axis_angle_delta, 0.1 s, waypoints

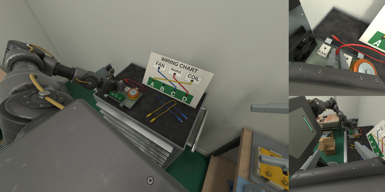R 349 -84 408, -26 87 -42, 95 30 3, 110. L 462 536 62, 69 25 -68, 35 -94 0, 11. Base. Head 39 51. Camera 110 49 653, 49 40 -78, 63 -78 0

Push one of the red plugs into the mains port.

right position: -0.1 0.0 0.0
left position: -0.1 0.0 0.1; rotation: -0.67 -0.06 0.74 0.1; gripper: 2.1
head: -0.6 -0.8
